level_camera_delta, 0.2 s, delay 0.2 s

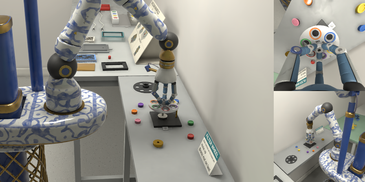R 139 723 1399, 0 100 0, 93 0 37, 15, tips 0 -16 146, 13 8 147, -14 8 147. Base. Camera 817, 2 44 90, 100 -4 0

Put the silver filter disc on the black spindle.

R499514500500500500485t500514493i478489487m521489487 B500500500
